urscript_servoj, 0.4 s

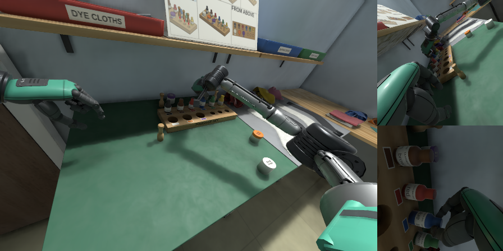R joints 90 60 -60 92 36 -67 -3, 715 -416 835, 25 -66 -71, 93 36 0, 6, tips 15 32 124, 16 61 125, 7 45 63, -10 43 56, -22 41 51. L joints 70 27 -26 96 92 -80 -38, 580 34 867, 5 -43 -90, -11 89 -43, 21, tips 15 -22 124, 15 -71 125, 6 -44 75, -10 -40 66, -22 -39 59. Torso joints 81. Base. Head -28 20. Camera 246 -44 1107, 64 -44 -62, -44 -88 17
servoj([1.5730, 1.0501, -1.0454, 1.6128, 0.6236, -1.1632, -0.0593]) # right
rq_move(240) # right
set_thumb([0.015, 0.032, 0.124]) # right
set_index([0.016, 0.061, 0.125]) # right
set_middle([0.007, 0.045, 0.063]) # right
set_ring([-0.010, 0.043, 0.056]) # right
set_little([-0.022, 0.041, 0.051]) # right
servoj([1.2256, 0.4705, -0.4471, 1.6725, 1.6094, -1.3960, -0.6677]) # left
rq_move(200) # left
set_thumb([0.015, -0.022, 0.124]) # left
set_index([0.015, -0.071, 0.125]) # left
set_middle([0.006, -0.044, 0.075]) # left
set_ring([-0.010, -0.040, 0.066]) # left
set_little([-0.022, -0.039, 0.059]) # left
set_torso([0.081])
set_base([0.000, 0.000, 0.0000])
set_head([-0.4896, 0.3500])

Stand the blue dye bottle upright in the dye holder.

servoj([1.5556, 1.0541, -1.0486, 1.6158, 0.6123, -1.1491, -0.0467]) # right
rq_move(255) # right
set_thumb([0.017, 0.043, 0.121]) # right
set_index([0.017, 0.051, 0.122]) # right
set_ring([-0.010, 0.043, 0.055]) # right
set_little([-0.021, 0.041, 0.051]) # right
set_thumb([0.015, -0.023, 0.124]) # left
set_head([-0.4885, 0.3502])
